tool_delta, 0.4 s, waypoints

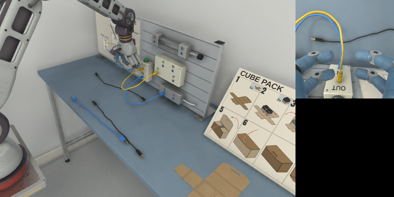R -69 492 958, 8 99 11, -76 -1 65, 34, tips 19 -25 131, 18 25 130, -18 26 131, -18 -26 130. Base. Camera 635, 3 57 82, 100 -5 0

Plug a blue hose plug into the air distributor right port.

R554528512501465464501t500500500i500500500m500500500r500499500 B500500500
